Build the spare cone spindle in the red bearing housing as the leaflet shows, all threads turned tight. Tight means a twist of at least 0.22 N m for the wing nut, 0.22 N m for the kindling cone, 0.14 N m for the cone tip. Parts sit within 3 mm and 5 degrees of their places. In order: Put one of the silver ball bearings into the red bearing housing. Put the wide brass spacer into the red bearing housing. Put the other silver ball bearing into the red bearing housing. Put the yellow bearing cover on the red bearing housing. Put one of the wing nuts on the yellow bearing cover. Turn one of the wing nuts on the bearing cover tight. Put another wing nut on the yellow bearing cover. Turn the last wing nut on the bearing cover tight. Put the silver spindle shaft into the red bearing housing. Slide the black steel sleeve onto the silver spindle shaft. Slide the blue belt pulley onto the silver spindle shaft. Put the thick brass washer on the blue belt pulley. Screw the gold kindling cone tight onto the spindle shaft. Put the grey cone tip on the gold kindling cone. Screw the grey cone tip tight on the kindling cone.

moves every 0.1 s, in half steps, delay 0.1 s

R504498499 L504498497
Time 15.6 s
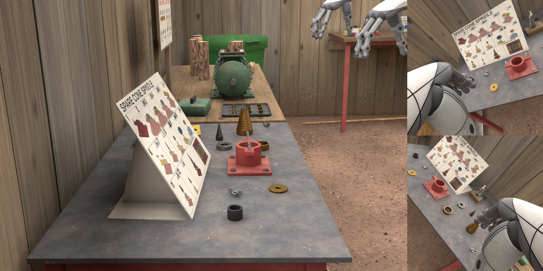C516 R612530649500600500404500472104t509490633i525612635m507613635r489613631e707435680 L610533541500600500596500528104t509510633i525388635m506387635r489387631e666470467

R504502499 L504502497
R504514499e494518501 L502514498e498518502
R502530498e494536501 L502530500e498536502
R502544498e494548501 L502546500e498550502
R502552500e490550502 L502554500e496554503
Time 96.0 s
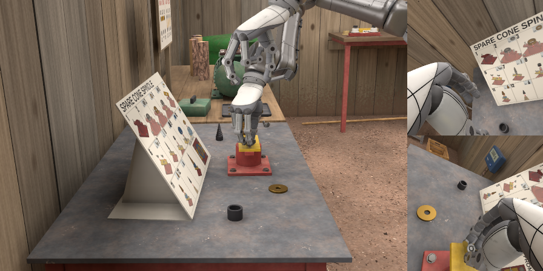C516 R531590553500600500446500416014t516534634i525565635m507563635r489547560e584493639 L527538500500600500595499530054t513484634i525414636m507414635r489456572e592478430

Rt499494500i500506500m500509500r500499503
Rt499491499i500509500m500512500r500497506
R504498499t498490499i500509500m500510500r500497507
Rt499495500r500498507
R504498499t500500501
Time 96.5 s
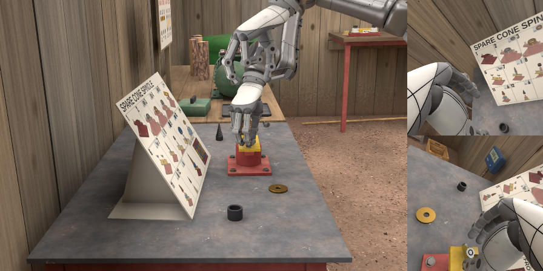C516 R531589552500600500446500416035t514523634i526575635m507575635r489544567e583493638 L527538500500600501595499530054t513484634i525414636m507414635r489456572e592478430

R508498497r500500503
R513500492t500502500r500500502
R516500483
R514500471
R502498461
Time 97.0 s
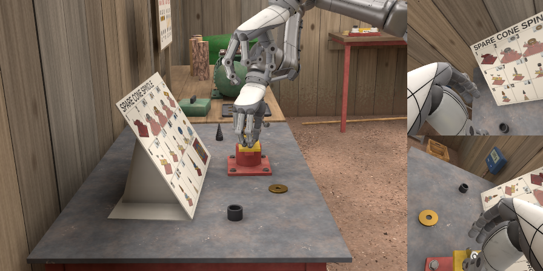C516 R533589549500600500446500416035t514525634i526576635m507576635r489543571e583495638 L527538500500600500595499530054t513484634i525414636m507414635r489456572e592478430

R485500458
R461498472e480486440
R446498495t501504500e488470439
R452498530
R473498557t501504500e509482507
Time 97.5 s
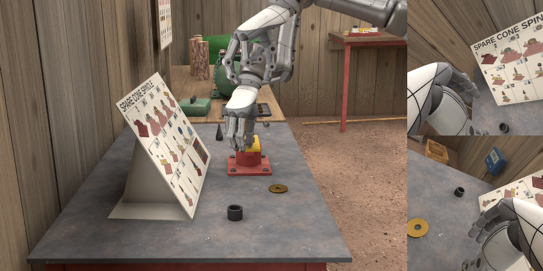C516 R524590545500600500446500416034t515526634i526576635m507576635r489543571e580491627 L527538500500600501595499530054t513484634i525414636m507414635r489456572e592478430

R513500565e517510556
R549500551t500498500
R565502512t499495500
R558502472t499494500
R529500443t499495500
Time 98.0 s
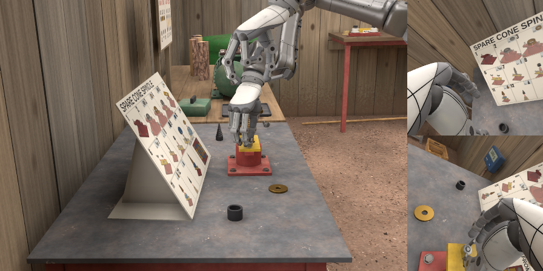C516 R532590552499600500446500416035t514525634i526576635m507576635r489543571e583496640 L527538500500600500595499530054t513484634i525414636m507414635r489456572e592478430

R493500434
R458500456
R440500492t501504500e484474440
R449498533t501505500
R473496559t501505500
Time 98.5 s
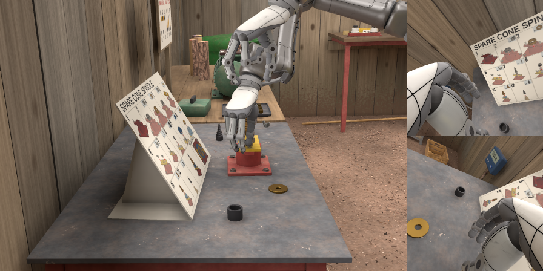C516 R524590545500600500446501416035t514525634i526576635m507576635r489543571e579493629 L527538500500600501595499530054t513484634i525414636m507414635r489456572e592478430

R513498565
R547500549
R565502512t499496501
R558502472t499495501
R527500445t499496500
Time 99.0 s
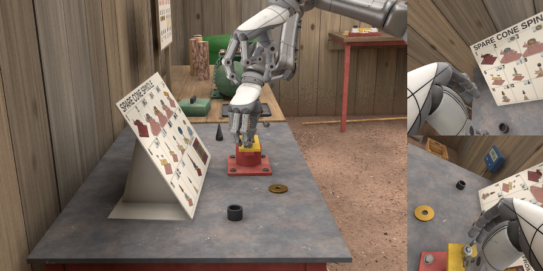C516 R532590551500600500446500416035t514525635i526576635m507576635r489543571e583497640 L527538500500600500595499530054t513484634i525414636m507414635r489456572e592478430

R492500437
R459500458
R442498491e484472440
R450496530t501505500
R473496559t501505500
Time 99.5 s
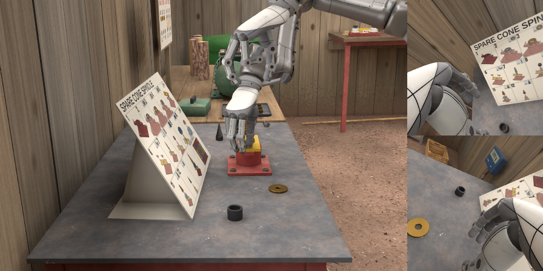C516 R525590543500600500446501416037t514523634i526576635m507576635r489543571e579495630 L527538500500600501595499530054t513484634i525414636m507414635r489456572e592478430

R513500565
R547502551t500498500
R563502512
R558500472t499494501
R527500443
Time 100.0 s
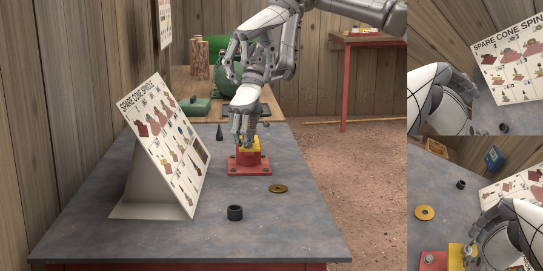C516 R531590553500600500446500416033t515527634i526576635m507576635r489543571e583495640 L527538500500600500595499530054t513484634i525414636m507414635r489456572e592478430

R492500437t500498500
R459500458e475488435
R442500491t501503499
R451498532t501505499
R473496559t501505500
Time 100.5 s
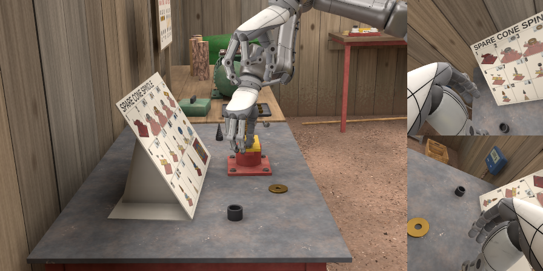C516 R525591543500600500446501416037t514523634i526576635m507576635r489543571e579495630 L527538500500600501595499530054t513484634i525414636m507414635r489456572e592478430

R513498565
R547502549
R559502513t499495501
R549500480t499494501
R528500459t499495501
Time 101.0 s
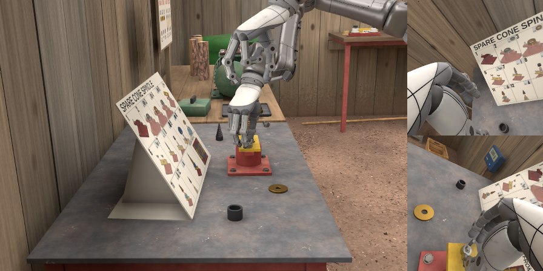C516 R530590553499600500446500416033t515527634i526576635m507576635r489543571e583495640 L527538500500600500595499530054t513484634i525414636m507414635r489456572e592478430

R507500458
R499500472
Rt500502499
Rt501504499
Rt501505499
